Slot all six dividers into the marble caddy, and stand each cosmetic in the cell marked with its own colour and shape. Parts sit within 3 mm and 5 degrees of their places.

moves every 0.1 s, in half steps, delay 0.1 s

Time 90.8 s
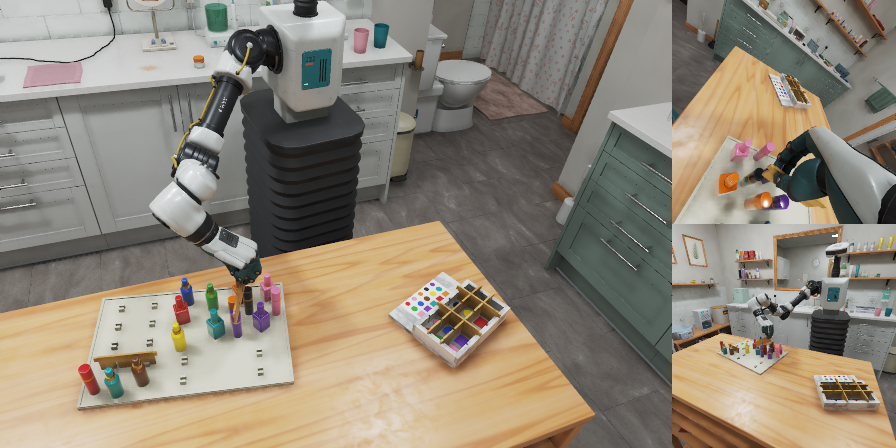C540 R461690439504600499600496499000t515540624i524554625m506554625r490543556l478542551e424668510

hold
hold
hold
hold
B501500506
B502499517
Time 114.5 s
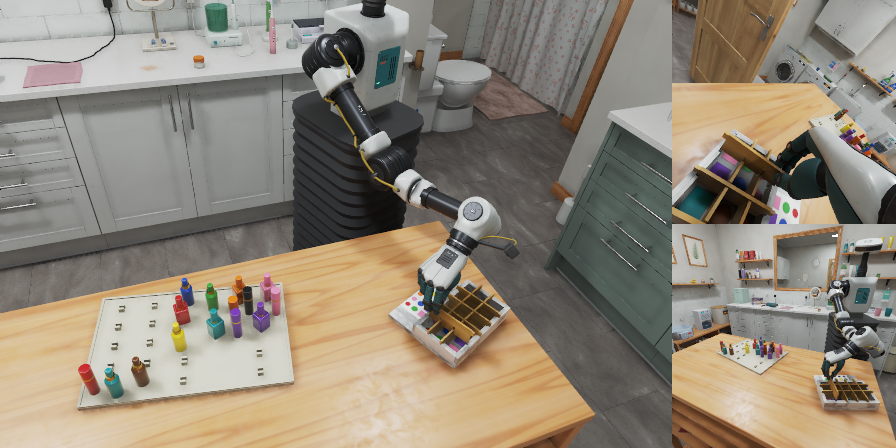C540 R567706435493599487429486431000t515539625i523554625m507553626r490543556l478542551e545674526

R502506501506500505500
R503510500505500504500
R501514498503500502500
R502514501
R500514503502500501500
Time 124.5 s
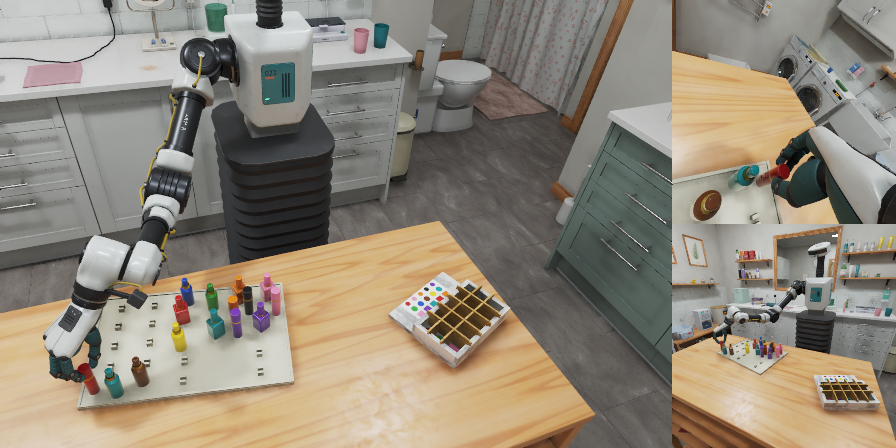C540 R392703390498600497448496415016t515532625i522563626m504563625r490540566l478539559e411673491

R505408504500494500500
R529402504500490500500
R560414507500486500500
R591442508500484500500
R610466507500482500500
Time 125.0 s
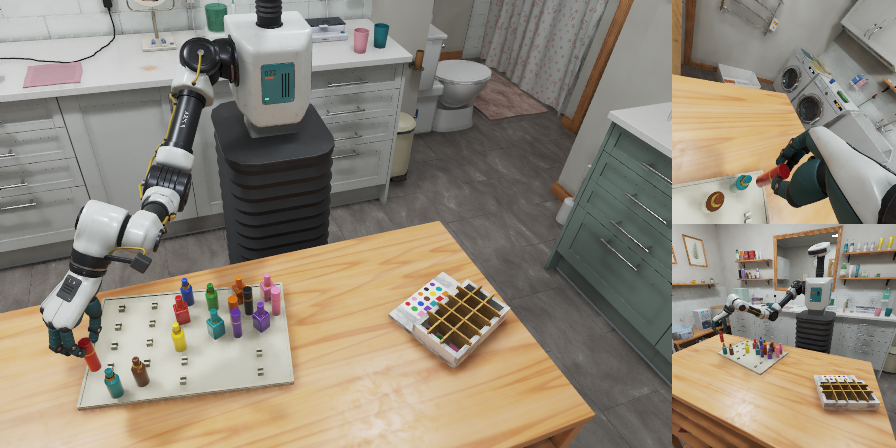C540 R400683390498600496455496411016t515532625i522563626m504563625r490540566l478539559e413669488

R618486509500482500500
R618492509500482500500
R617496510500484500500
R617496510500484500500
R619496511500484500500
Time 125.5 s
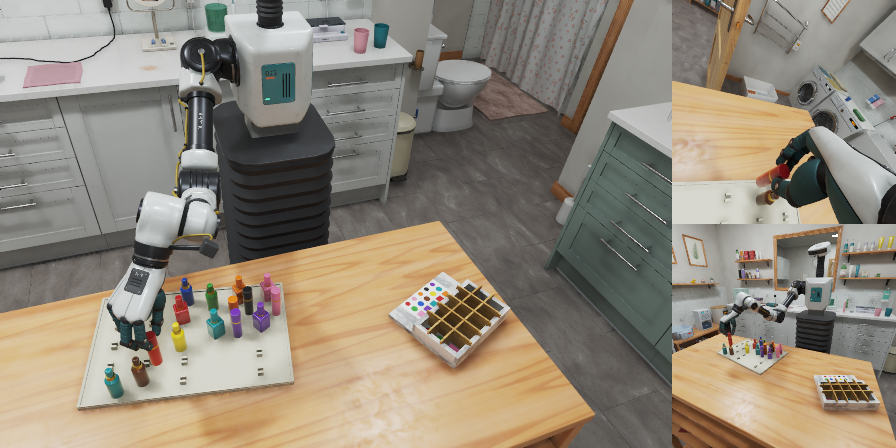C540 R432681392499600496471496404016t515532625i522563626m504563625r490540566l478539559e435670488

R616496509500484500500
R606496509501484498500
R594498508501486498500
R568496506498490499500
R544496505498494499500
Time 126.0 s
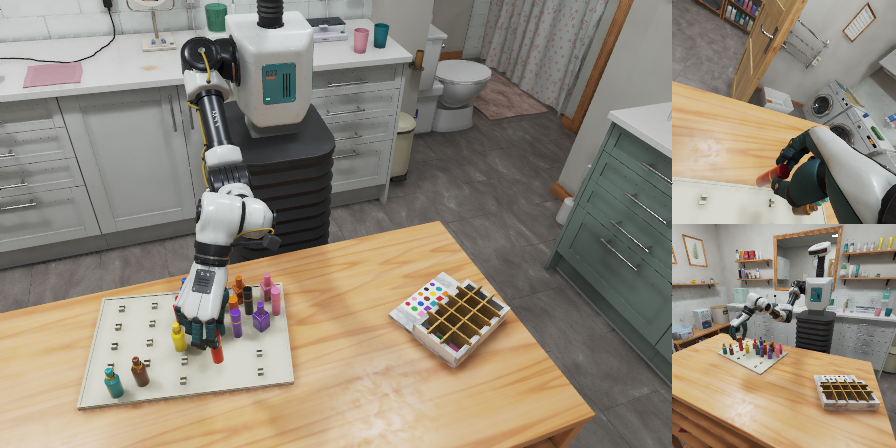C540 R456681393499600497482497402016t515532625i522563626m504563625r490540566l478539559e448668490

R521498506
R508496503
hold
hold
B500502500
B500509502
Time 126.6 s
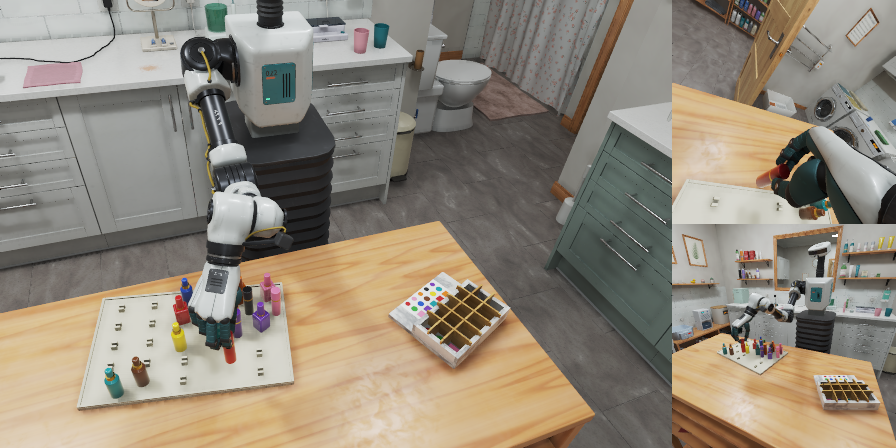C540 R460681394500600496484496401016t515532625i522563626m504563625r490540566l478539559e451667491

B499518504
B498528506
R510494507 B498538508
R505494506499500502500 B498546509
B498552511
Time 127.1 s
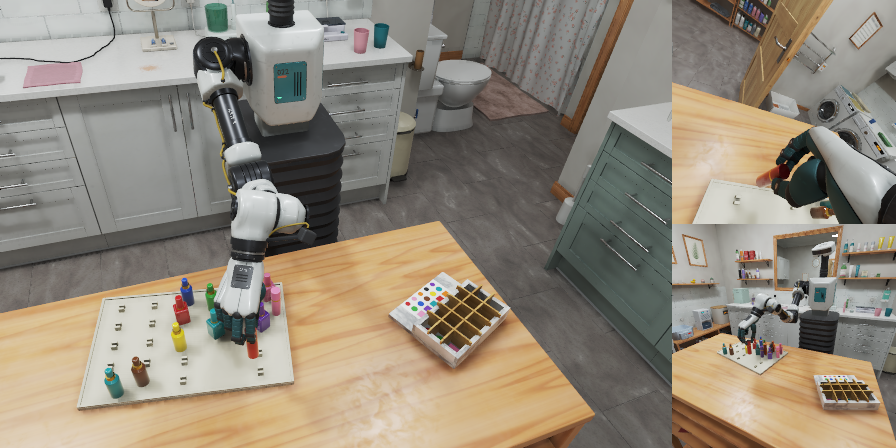C540 R473681398500600496486497401016t515532625i522563626m504563625r490540566l478539559e464667495

B497556512
B497561513
B496564513
R502496504 B496565514
B496564514
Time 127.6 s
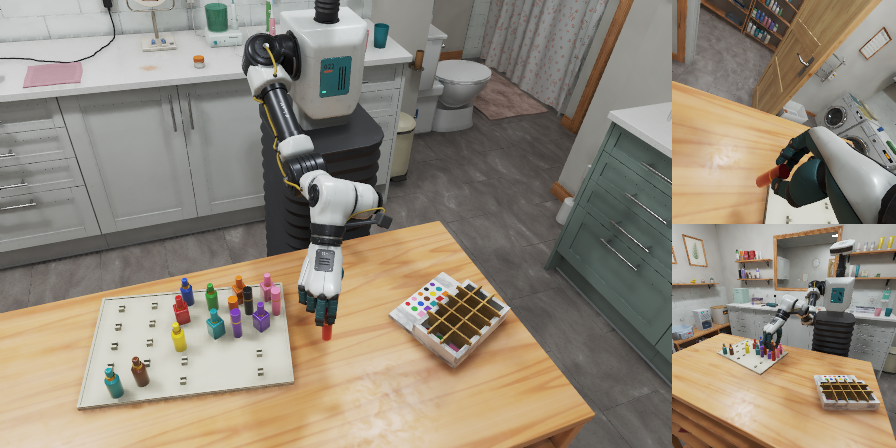C540 R514681411500600496490496401016t515532625i522563626m504563625r490540566l478539559e503667510

B497562513
B497557512
B497553511
B498546509
B498538508
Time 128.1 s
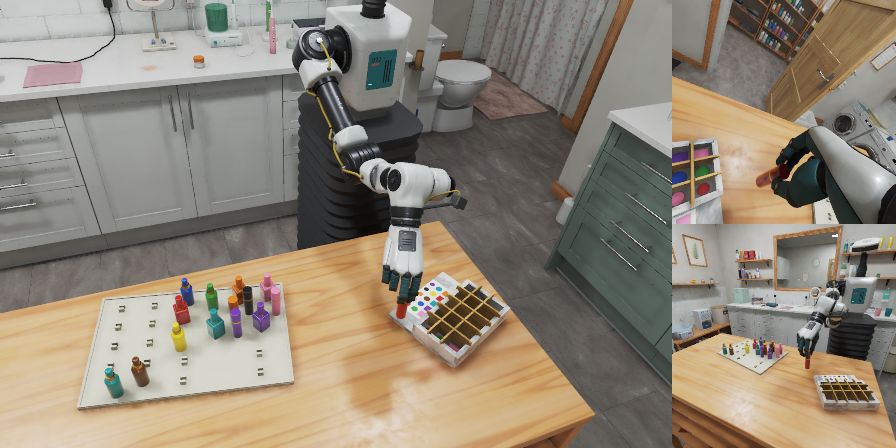C540 R551681426500600496495496400016t515532625i522563626m504563625r490540566l478539559e533667523

B499529506
B499521505
B499512502
hold
hold
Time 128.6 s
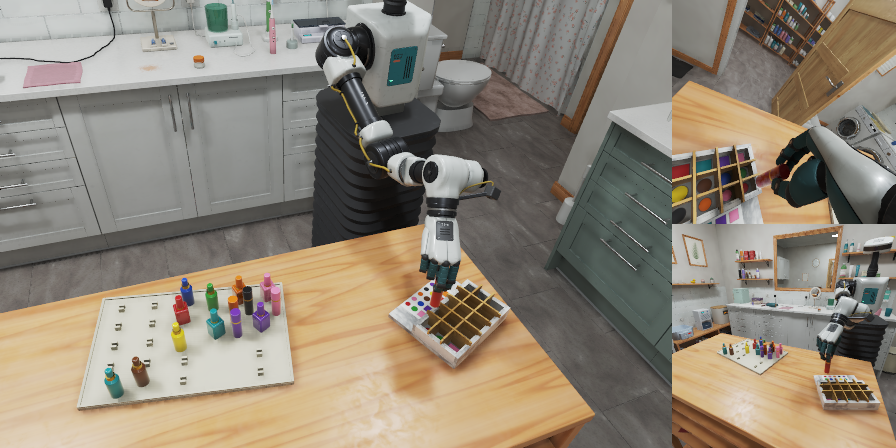C540 R565681432500600496497496400016t515532625i522563626m504563625r490540566l478539559e543667527

hold
hold
hold
hold
R502496504
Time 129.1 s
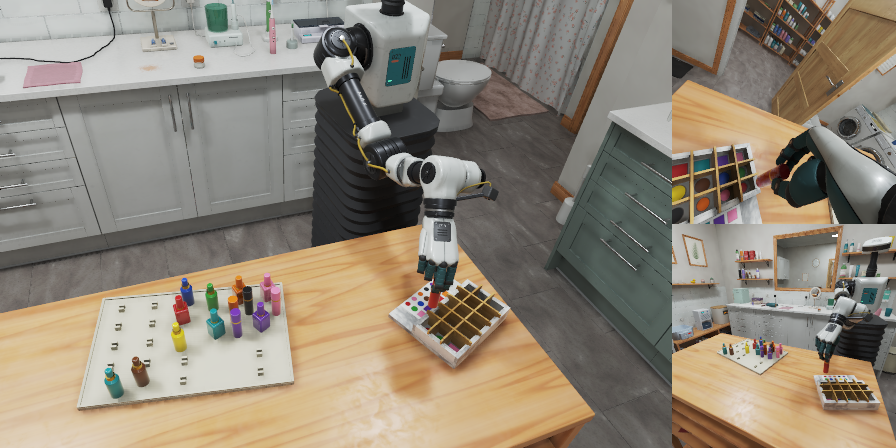C540 R564681432500600496497496400016t515532625i522563626m504563625r490540566l478539559e543667527

hold
hold
R499496502
hold
hold
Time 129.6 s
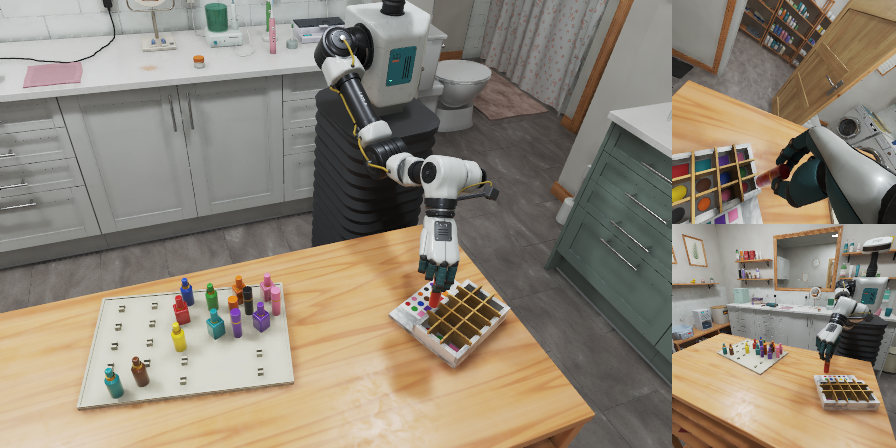C540 R564681432500600496497496400016t515532625i522563626m504563625r490540566l478539559e543667527

hold
R503506502
R503518500
R503538500
R502546501499500502500
R500548503
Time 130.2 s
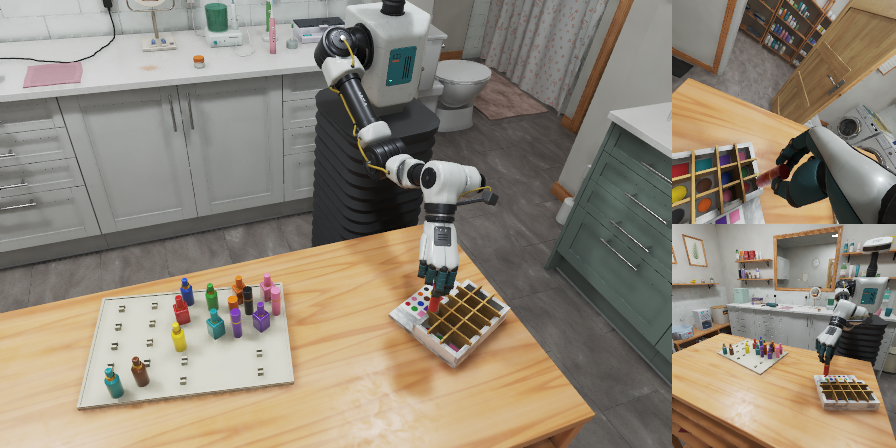C540 R564685431500600496497496400016t515532625i522563626m504563625r490540566l478539559e542668528

R502538504
R500526503
R500514503
hold
hold
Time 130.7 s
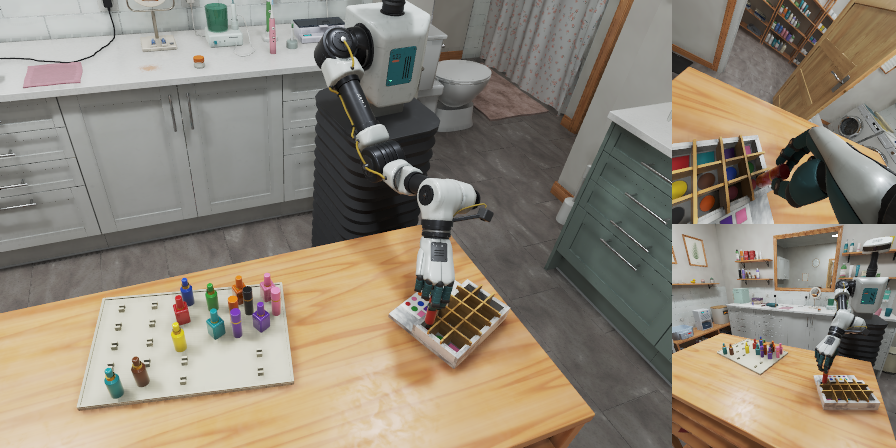C540 R564695431499600496497496400016t515532625i522563626m504563625r490540566l478539559e541672530

hold
R505498504
R506502502
R506508502
R503514502
R502520504
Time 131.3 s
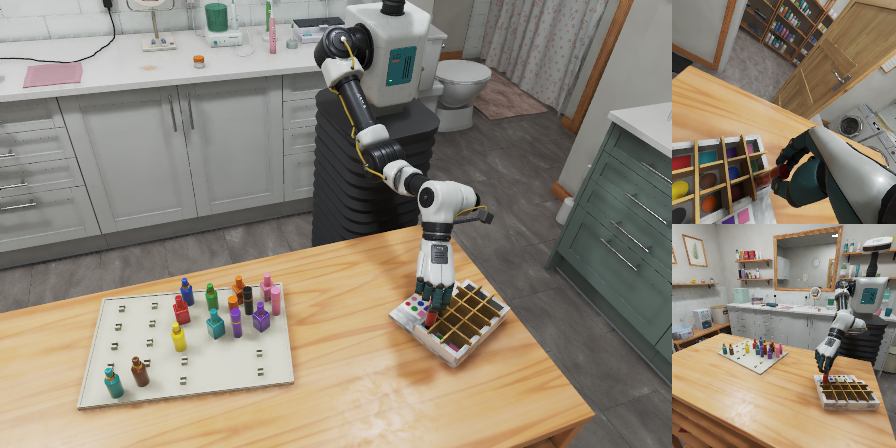C540 R565696431499600496497496400016t515532625i522563626m504563625r490540566l478539559e541672530

R500524503
R500520503
R499518504
R500512503
R500508503
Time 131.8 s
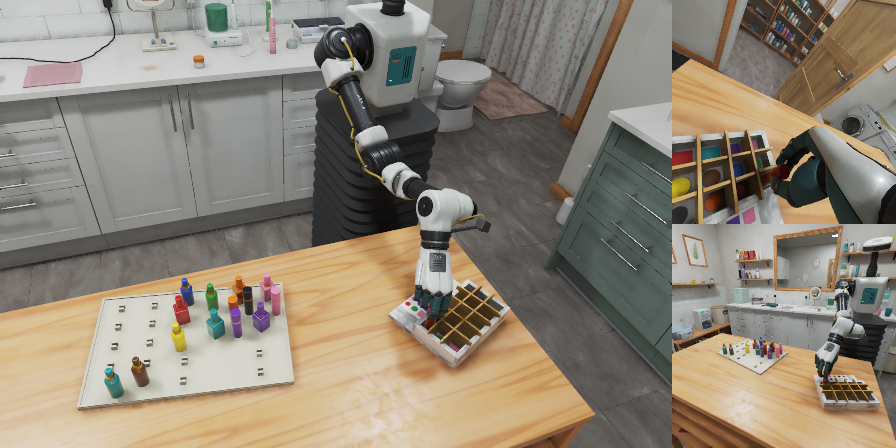C540 R565702431499600496497496400016t515532625i522563626m504563625r490540566l478539559e541674532

hold
hold
hold
R500496503502500501500t500499500i500499500
Rt500501500i500499500
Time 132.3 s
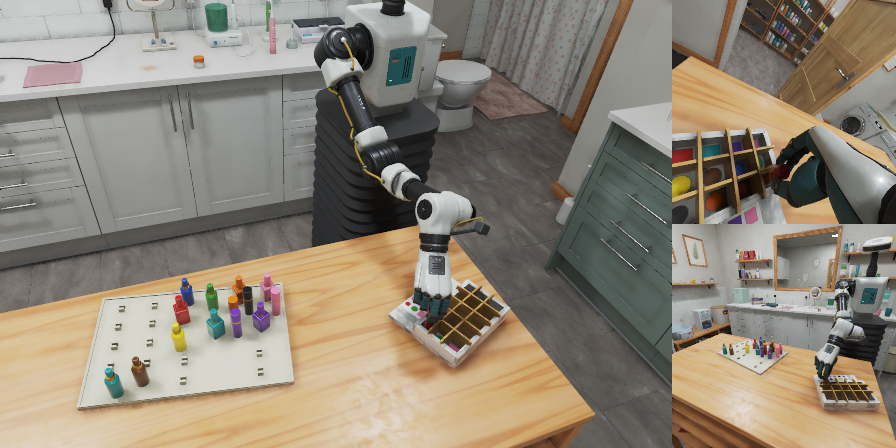C540 R565704431499600496497496400016t515532625i522563626m504563625r490540566l478539559e541674532

Rt500498500i500502500m500502500
R500494503t500497500i500504500m500505500
R500480503t500492499i500508499m500508500
R496464502498504499500t500494500i501505500m501505500
R476450505498510499500t500496500m502502500
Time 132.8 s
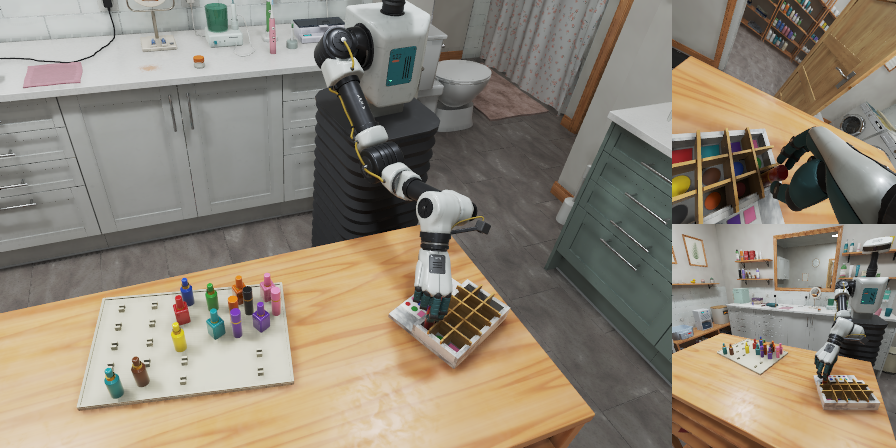C540 R564701431499600496496496400030t515525625i522570625m504569625r490540566l478539559e541673531

R448446509500516500500t500499500i502499500
R419458512500522500500
R398476513500526500500m501500500
R386488515502528501500
R388492513502526501500
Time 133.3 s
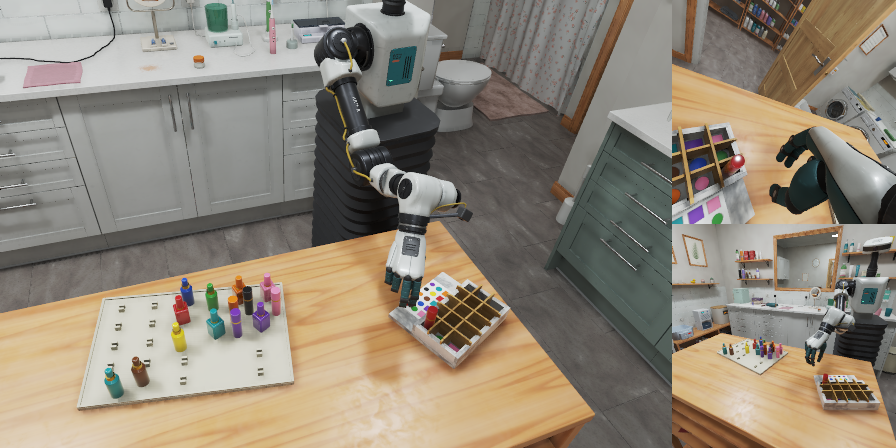C540 R543693433499600497477496403030t515524625i524569626m506569625r490540566l478539559e531677530

R388496513499526502500
R388496513499528502500
R386496515500528500500
R388494513500526500500
R388496513500526500500
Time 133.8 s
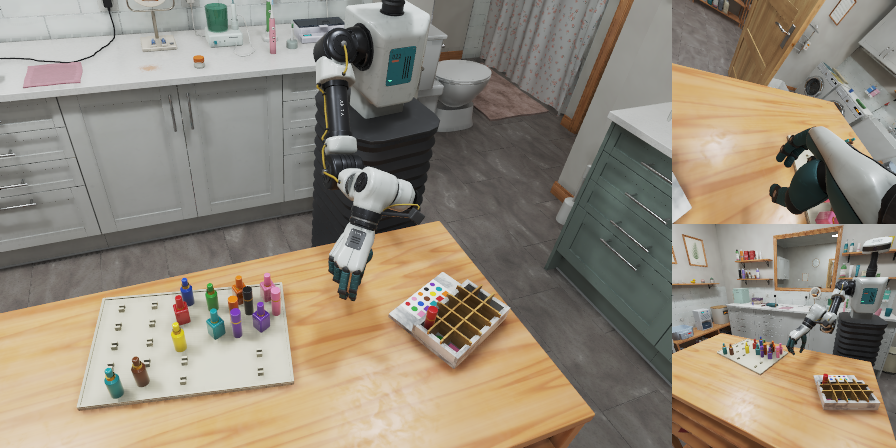C540 R517693436498600496456496410030t515524625i524569626m506569625r490540566l478539559e516681530

R389496515500528500500
R386496515500528500500
R388496513500526500500
R388496513500526500500
R389496515502526501500
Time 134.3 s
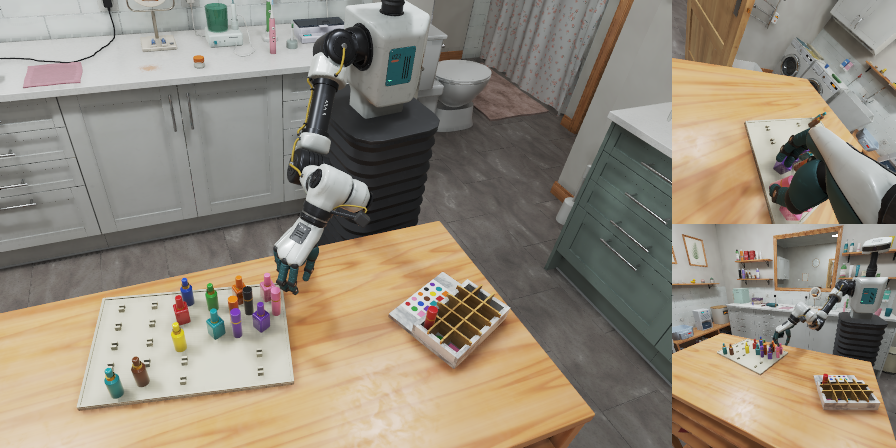C540 R488693439498600497436496423030t515524625i524569626m506569625r490540566l478539559e493681531

R388494516502526501500
R389494515500526500500
R386496515499528502500
R389496515499526502500
R399494512500524500500
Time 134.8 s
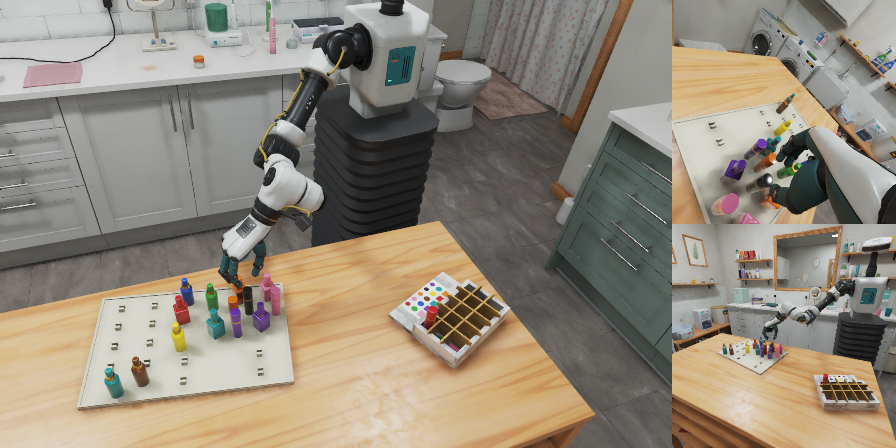C540 R458693442497600498420496440030t515524625i524569626m506569625r490540566l478539559e472674534

R412494511500520500500
R437496511500516500500
R460496507499510502500
R482496504
hold
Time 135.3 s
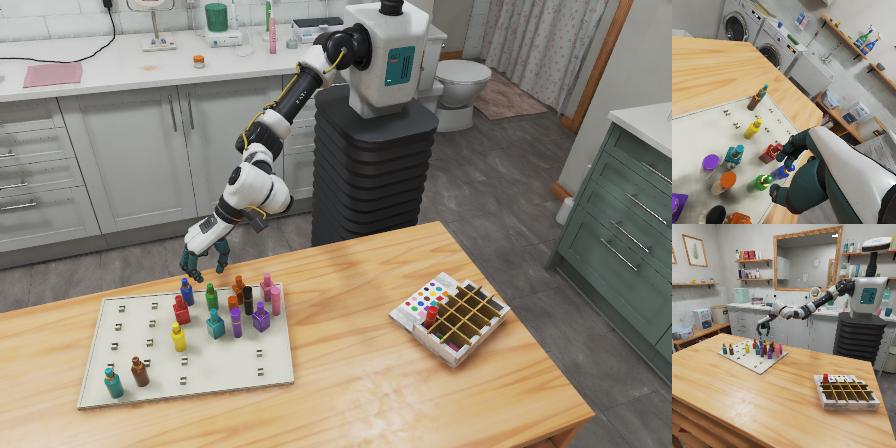C540 R441692444497600498412496452030t515524625i524569626m506569625r490540566l478539559e461667536

hold
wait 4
R502498501
hold
hold
hold
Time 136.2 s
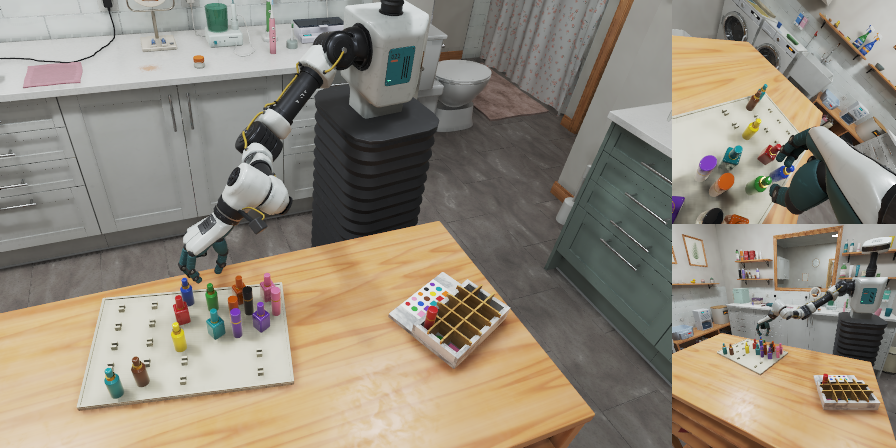C540 R440693444497600498412496452030t515524625i524569626m506569625r490540566l478539559e461666536

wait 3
R504510505500502500500
R505526506
R505544506
R502546504500500500500
R502538504
R502524504
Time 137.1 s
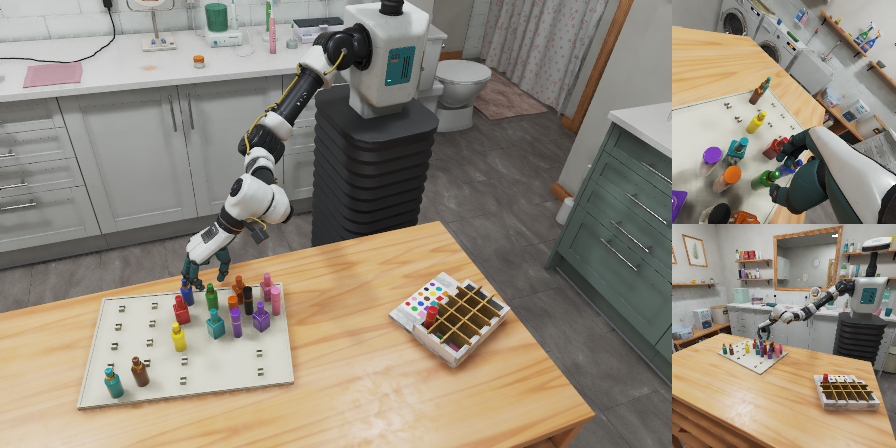C540 R441701444497600498412496453030t515524625i524569626m506569625r490540566l478539559e462670537

R500510503
hold
hold
hold
Rt502513500i498493500m497493501
hold
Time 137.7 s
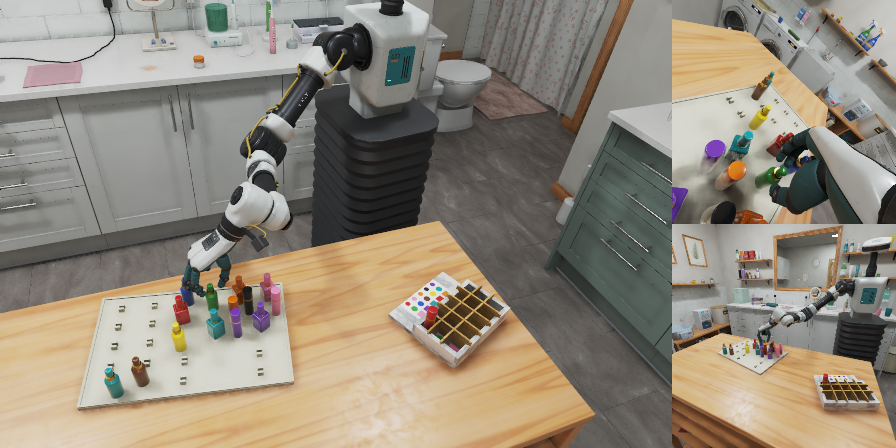C540 R441705445497600498412497453030t515524625i524569626m506569625r490540566l478539559e463671538

Ri498493500m498492500
Ri499493500m500492499
Rt500501500
hold
Rt499501500i499495499
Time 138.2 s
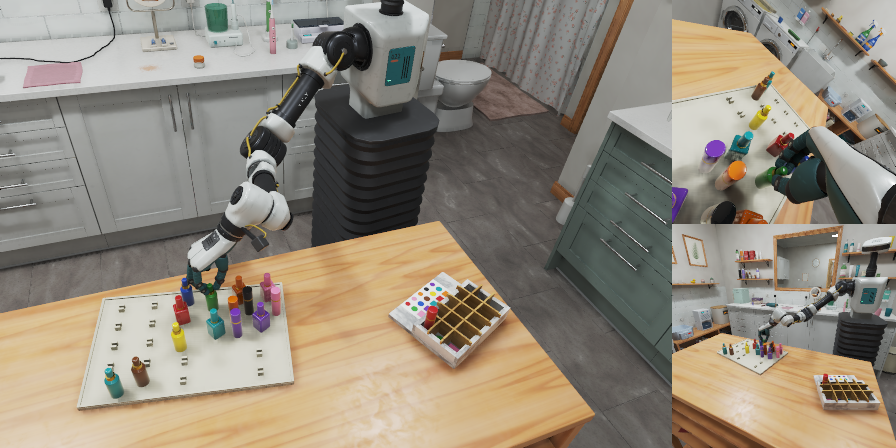C540 R441705444497600498412497453008t516536625i522559626m504558626r490540566l478539559e463671538

Rt499502499i499493498
Rt499504498i499493497
Rt499505498i499493497
Rt500507497
Rt501509497i500496498
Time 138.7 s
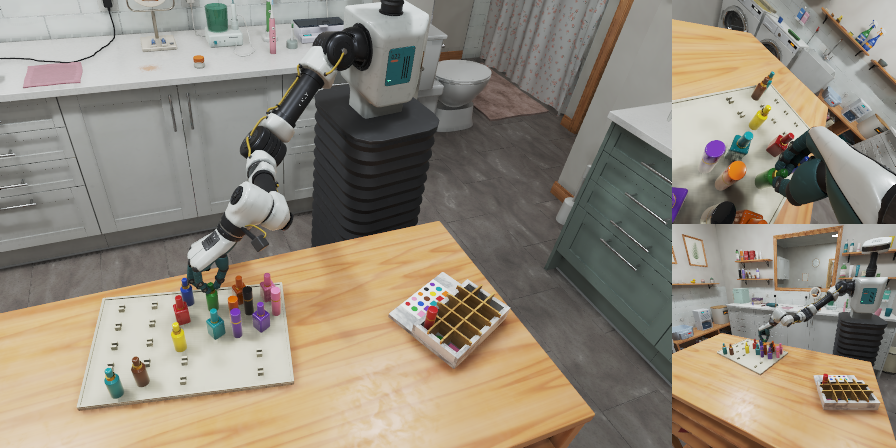C540 R441705444497600498412497453006t514535624i520555625m504557625r490540566l478539559e463671538

hold
R503486502
R503472502500496500500
R506446502500492500500
R512420501500488500500
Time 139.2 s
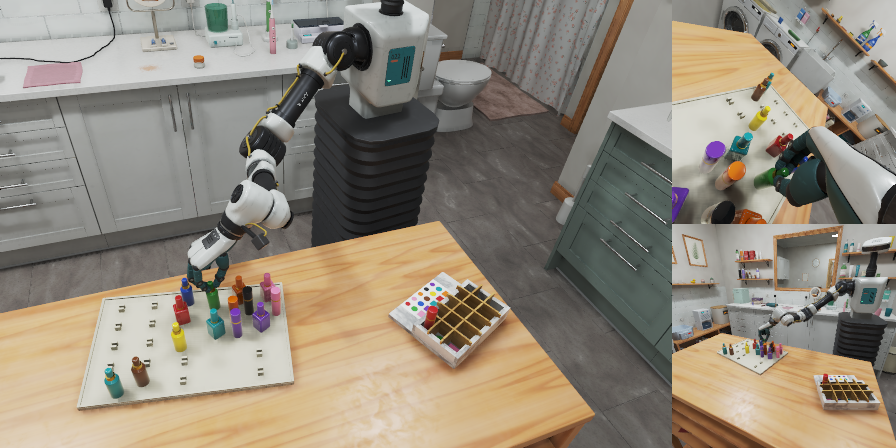C540 R441703444497600498412497452006t514536624i521556625m504557626r490540566l478539559e462670538

R531404498500482500500
R556406495500476500500
R582426491500472500500
R601450488500472500500
R614474485500474500500
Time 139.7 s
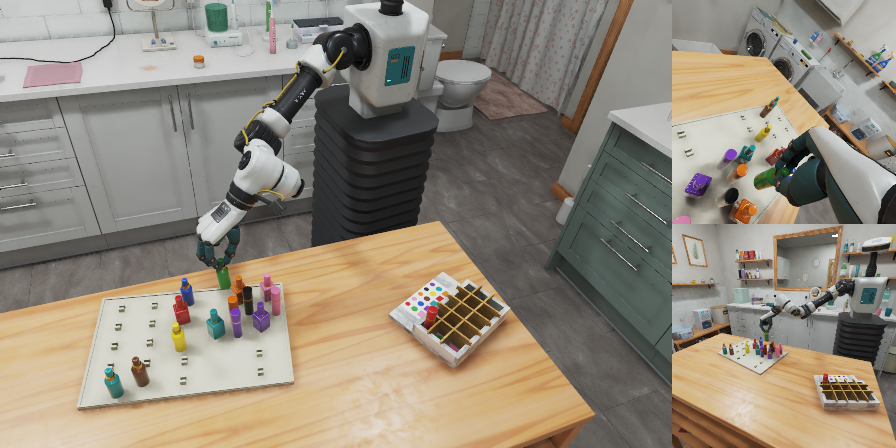C540 R454681443497600498424496436006t514536624i521556625m504557626r490540566l478539559e465667533

R618490486500476500500
R618496486500476500500
R616496485500476500500
R615496486500476500500
R615496486500476500500
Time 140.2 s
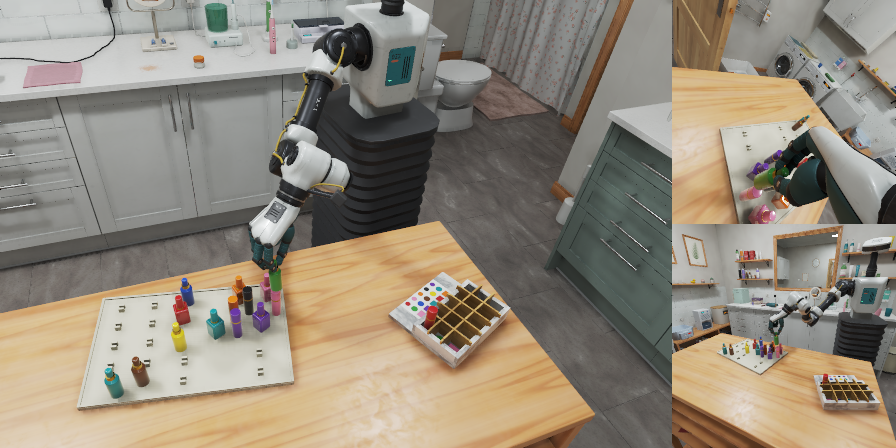C540 R481680439497600497438496422006t514536624i521556625m504557626r490540566l478539559e485674527

R615496486498478499500
R616496485500478497500
R615498486500476500500
R614498488500476500500
R617496487498476499500
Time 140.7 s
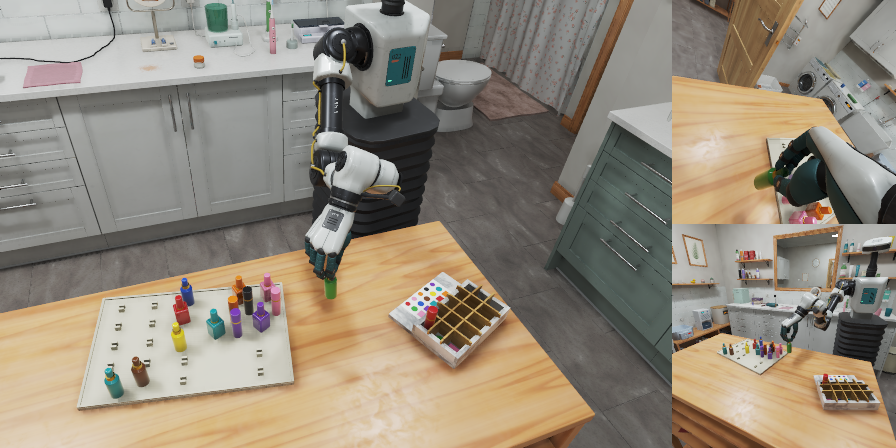C540 R511680434498600497455497411006t514536624i521556625m504557626r490540566l478539559e510675524

R617494487498476499500
R615496486500476500500
R615498486500476500500
R615496486498476499500
R617496487498476499500
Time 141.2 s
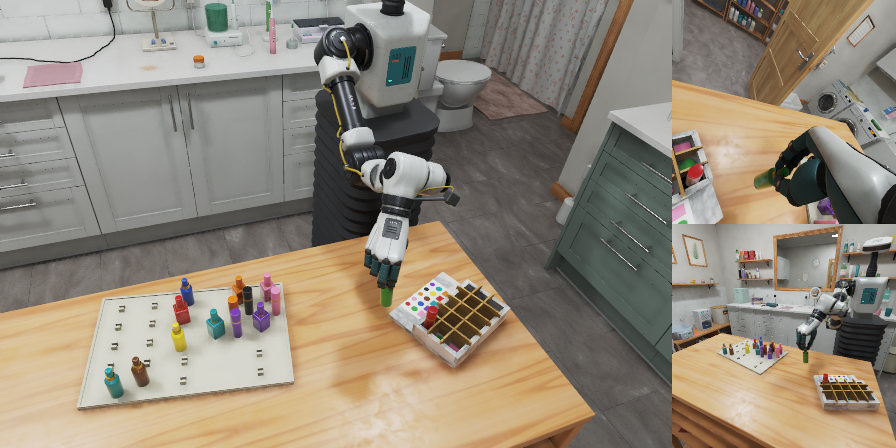C540 R540680430499600497475497403006t514536624i521556625m504557626r490540566l478539559e531670524

R611496488498478499500
R601496488500480500500
R579496491500484500500
R555496496498488499500
R531496498
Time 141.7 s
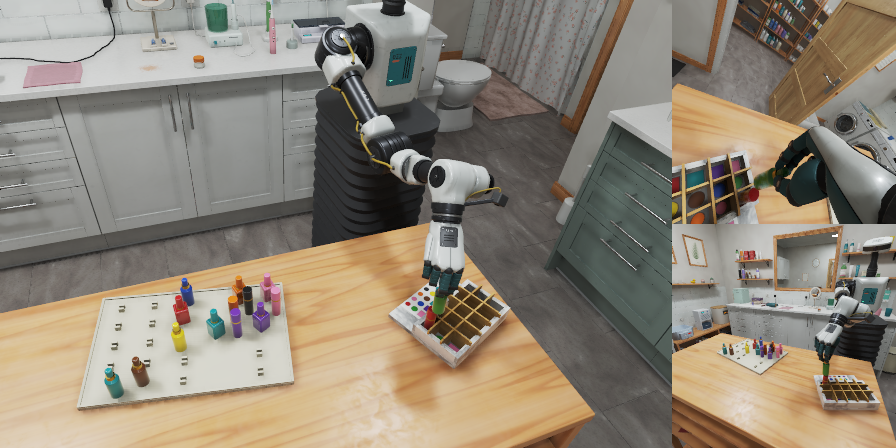C540 R568680426499600497495497400006t514536624i521556625m504557626r490540566l478539559e546659523

R514494501498498499500
hold
R499498504
hold
hold
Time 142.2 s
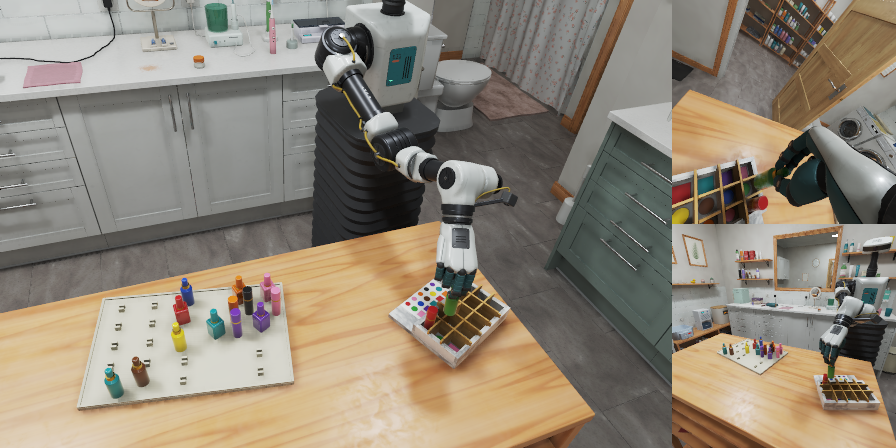C540 R571680426500600496496496400006t514536624i521556625m504557626r490540566l478539559e546658524

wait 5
R500494503
hold
hold
R499496504
hold
hold
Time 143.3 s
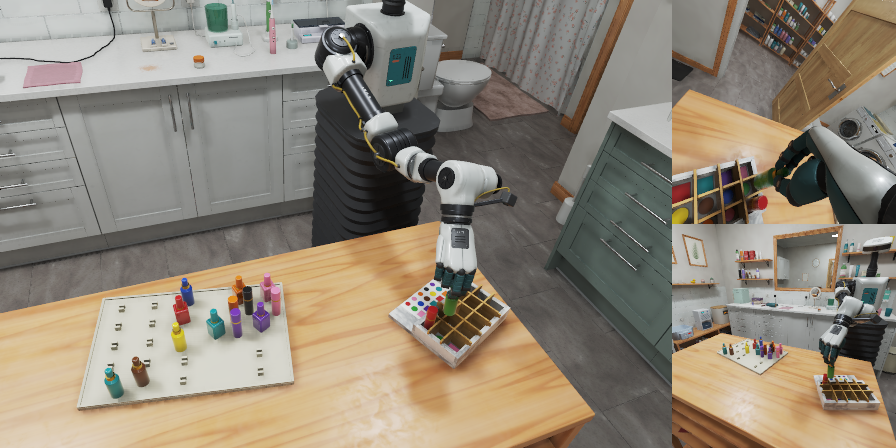C540 R571680426500600496496496400006t514536624i521556625m504557626r490540566l478539559e546658523

R500506500500500503500
R501520498498498506500
R501540498497498508500
R502554501498500506500
R502552501498500506500
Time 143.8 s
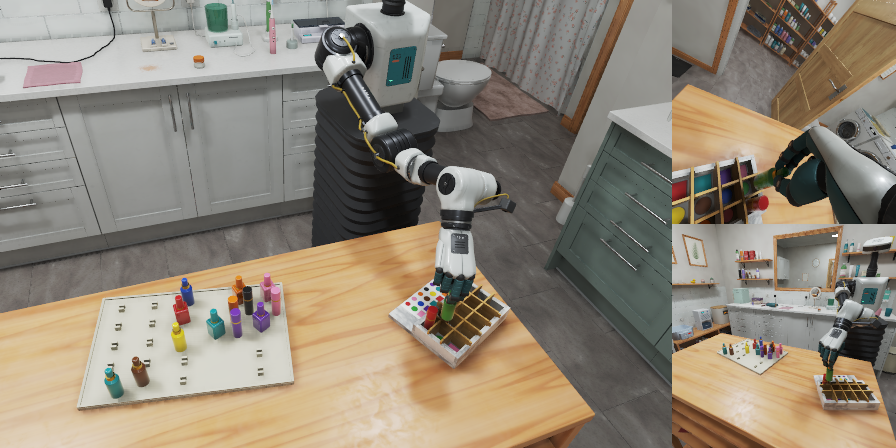C540 R570685425497600496497496400006t514536624i521556625m504557626r490540566l478539559e546659524

R503542502
R502528504498500503500
R502516504
R500504503
R500500503
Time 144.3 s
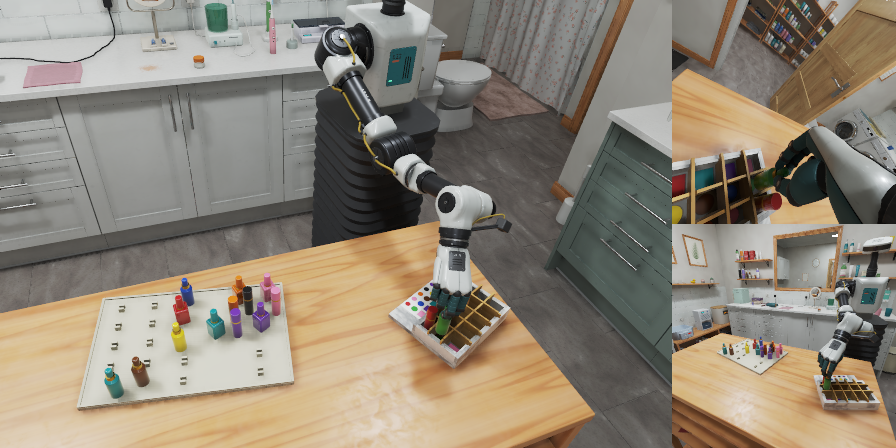C540 R571695425493600494497494400006t514536624i521556625m504557626r490540566l478539559e546662526

hold
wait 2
R504498505
R504502505
R504508505
R502514504
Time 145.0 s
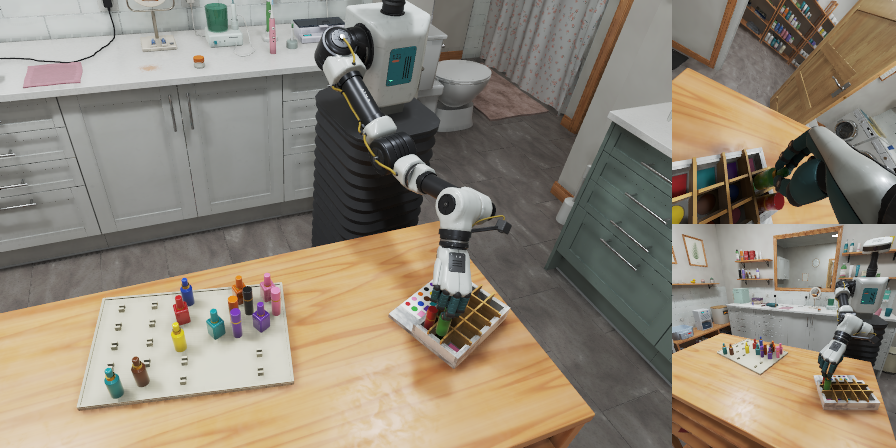C540 R571696425494600494497494400006t514536624i521556625m504557626r490540566l478539559e546663526

R502520504
R500522503
R500520503
R499516502
R500512503
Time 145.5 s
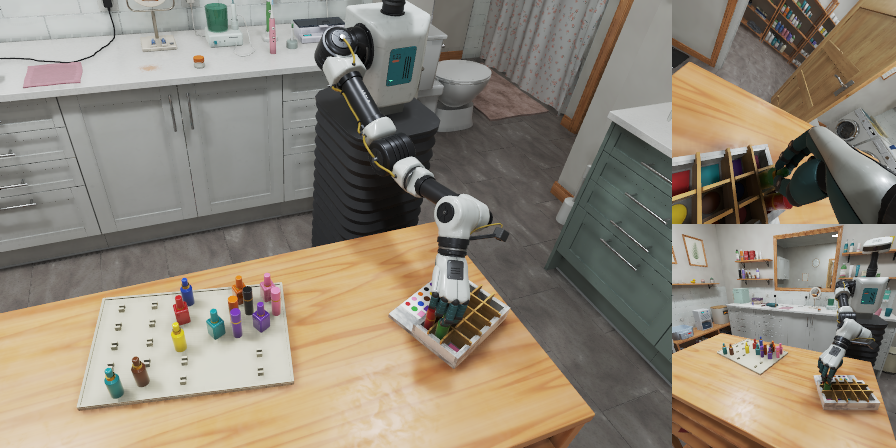C540 R571703425494600495497494400006t514536624i521556625m504557626r490540566l478539559e546664527

R500504503
R500500503
hold
hold
Rt500500501i500500501
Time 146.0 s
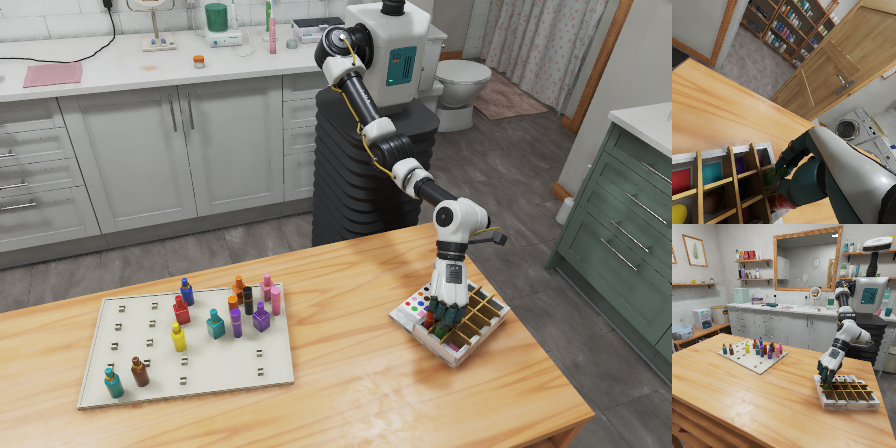C540 R571704425494600494497494400007t514535624i521557625m504557626r490540566l478539559e546664527

Rt500500501i500500501m500499500
Rt500499500i500501500m500501500
Rt500497499i500503499m500503500
Rt500495499i499505499m499506500
Rt501493500i501508500m501507500
Rt501496501i502505501m502505500
hold
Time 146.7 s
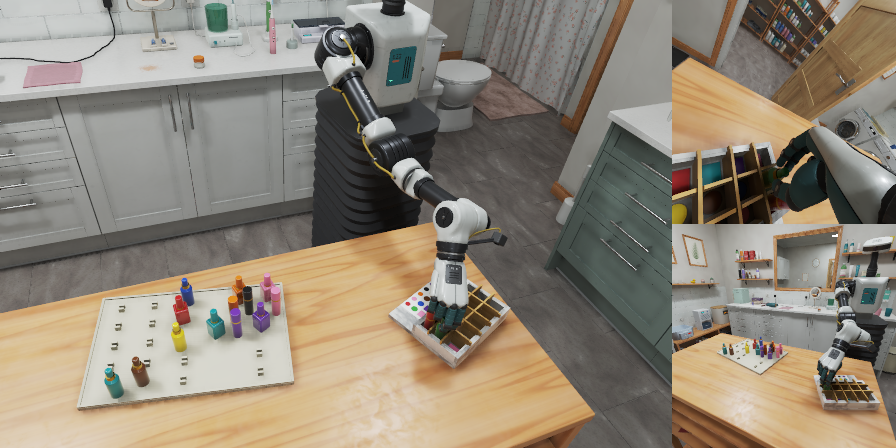C540 R571704425494600495497494400021t514529624i522564625m504565626r490540566l478539559e546664527

Ri502501500
hold
R502494504
R502482504m501500499
R496468505500502500500
R480450507500508500500
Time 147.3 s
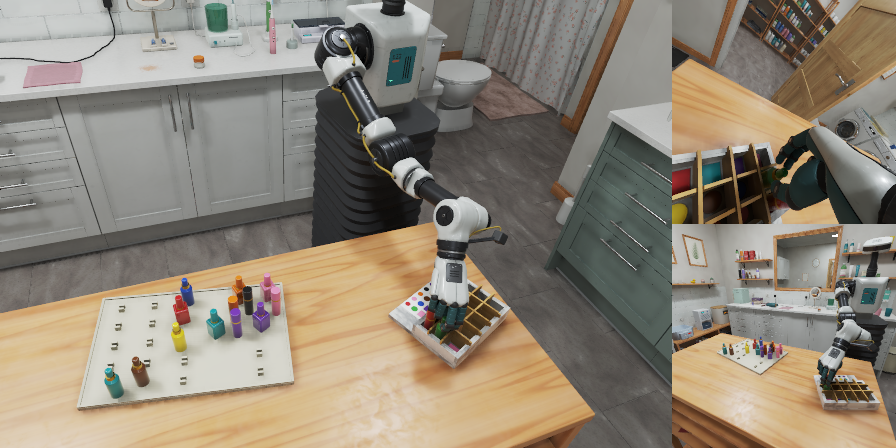C540 R571703425493600495497494400021t514529625i524565625m506565625r490540566l478539559e546664527

R457442511500516500500
R429452515500522497500
R407470518500524497500
R394486521501524498500
R393492523501524498500
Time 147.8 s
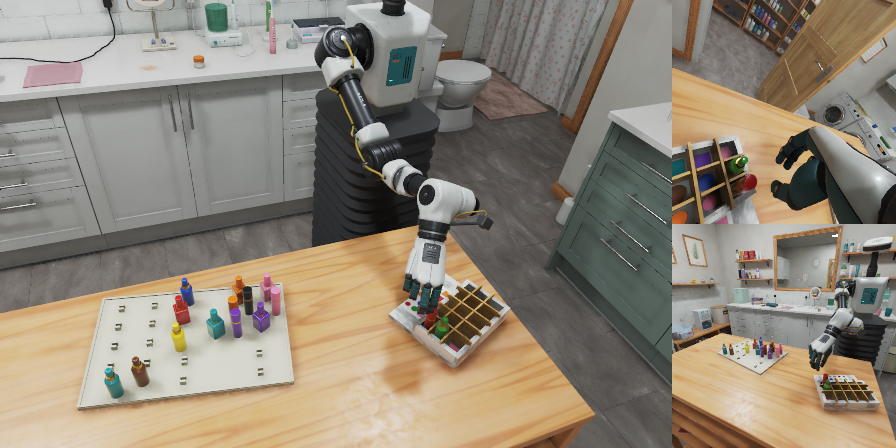C540 R555693428494600495481494402022t515529625i524565625m506565625r490540566l478539559e540669527

R393496523500526500500
R393496523498526499500
R394496521500524497500
R394494521501524498500
R394494521501524498500
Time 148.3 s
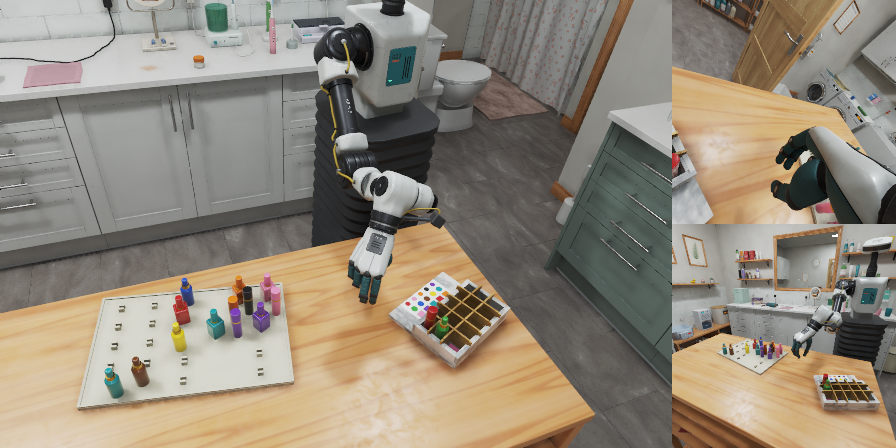C540 R527692433496600496460495409022t515529625i524565625m506565625r490540566l478539559e524678529

R394496521500526500500
R394496521500526500500
R393496523501524498500
R393496523500524497500
R396496522498524499500
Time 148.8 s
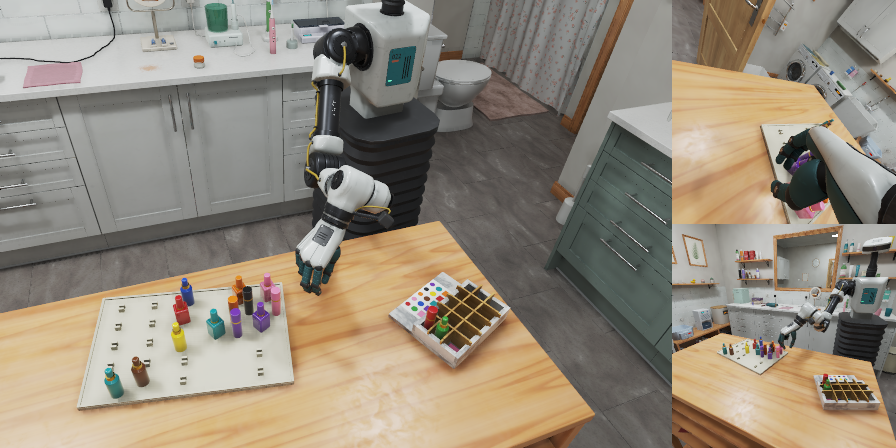C540 R499692438497600497441496420022t515529625i524565625m506565625r490540566l478539559e504681530

R406496519500522500500
R420496517501518498500
R445494514500514500500
R466494509500510500500
R484496505
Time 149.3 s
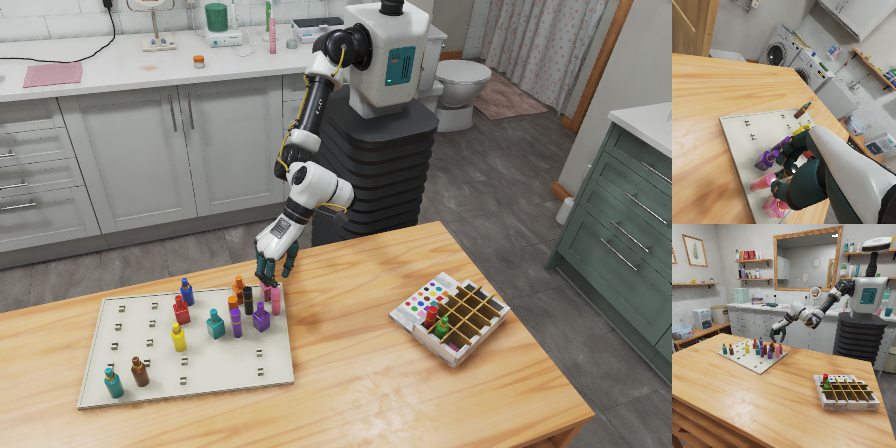C540 R478692442497600498428496431022t515529625i524565625m506565625r490540566l478539559e484679532

hold
hold
hold
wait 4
R504506505t500496499i500504500m500504500
R504518505
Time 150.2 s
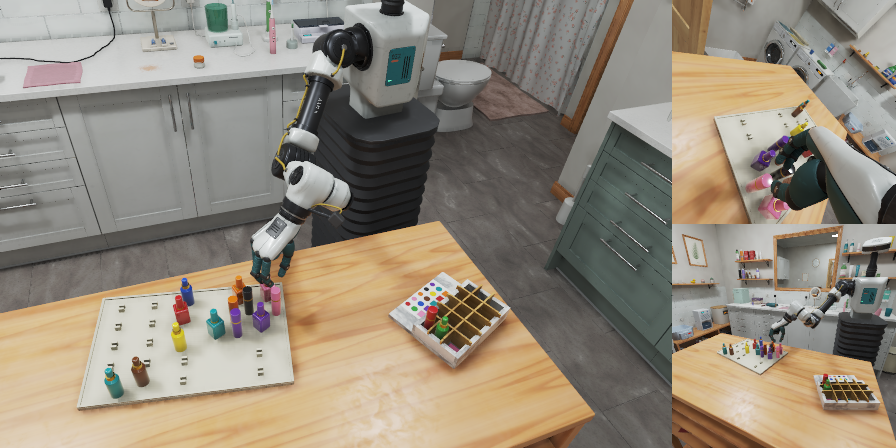C540 R477692442497600498427497431022t515529625i524566625m506565625r490540566l478539559e483679532

R504534505t501496500
R502542504
R502544504
R500534503
R500522503498500499500
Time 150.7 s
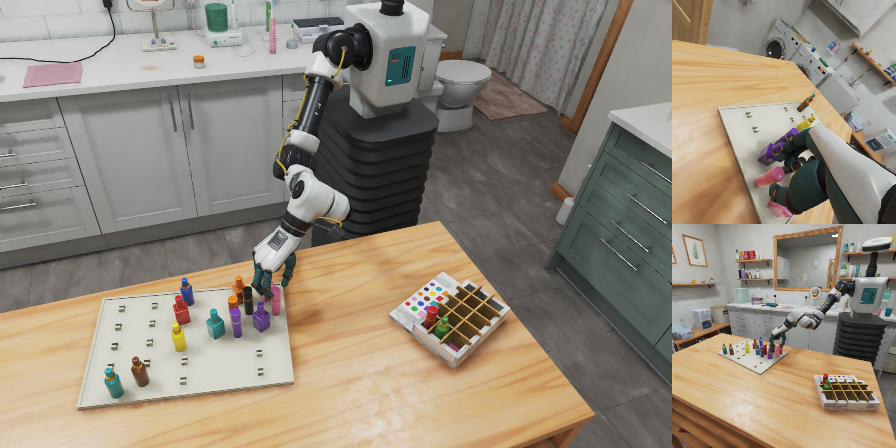C540 R478702442497600498427497431030t515524624i524569625m507569625r490540566l478539559e484682536

R500514503
hold
hold
hold
Rt500507500i497493500m497493500
hold
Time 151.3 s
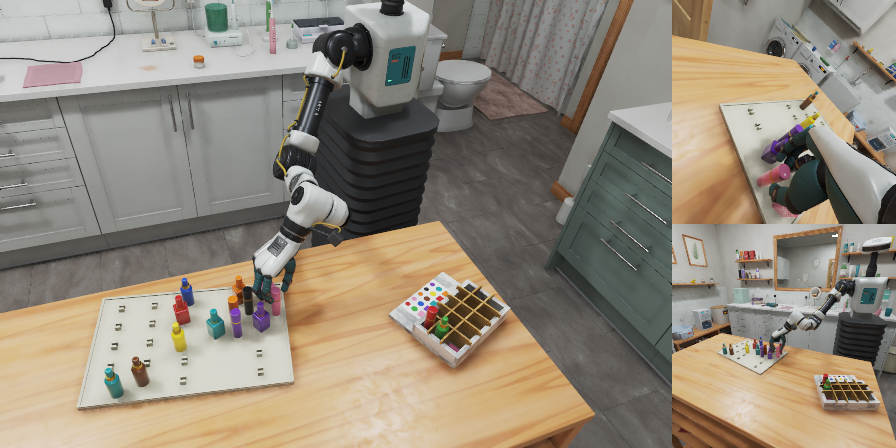C540 R478705442498600497427497431030t515524624i524569625m506569625r490540566l478539559e483683537

Rm498494500
hold
Rt500503500i500498500
Rt501504499i500497500
Rt501505499i500496500
Rt500506498i500495499
Ri500494499m501500500
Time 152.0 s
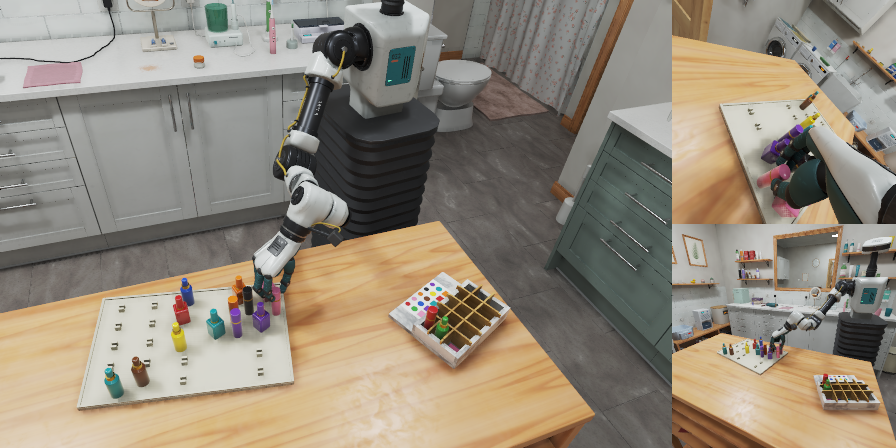C540 R478705442498600497427497431017t516531625i521563626m504562625r490540566l478539559e483683537

Ri500494498m501499500
hold
hold
R500482503499498502500
R503462502499494502500
